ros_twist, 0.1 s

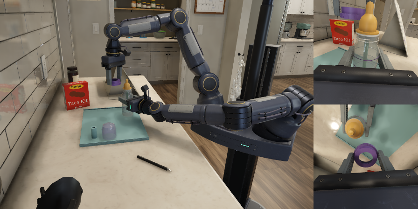R 378 -528 177, 1 -1 -100, 100 5 0, 57. L 351 -481 97, -18 -98 0, -98 18 0, 54. Base. Camera 1103 220 480, -76 -53 -38, -58 82 3

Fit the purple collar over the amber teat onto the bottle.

right_twist: {linear: {x: -0.048, y: 0.111, z: 0.177}, angular: {x: -0.01, y: 0.00, z: 0.42}}
right_gripper: {position: 0.046}
left_twist: {linear: {x: 0.000, y: 0.000, z: 0.000}, angular: {x: 0.00, y: 0.00, z: 0.00}}
left_gripper: {position: 0.044}
cmd_vel: {linear: {x: 0.000, y: 0.000}, angular: {z: 0.00}}
